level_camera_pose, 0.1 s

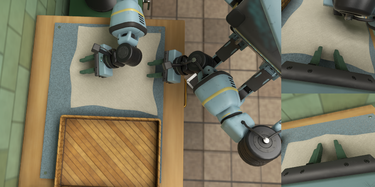R -218 969 265, -85 52 -5, -6 0 100, 35. L 38 968 251, -76 65 6, 7 -1 100, 35. Camera 985, 0 99 16, 100 0 0
R445742316415552495494500600035 L509742313424565506507499600035

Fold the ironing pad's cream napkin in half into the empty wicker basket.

R445743316415553495494499600035 L509743313425565506507499600035
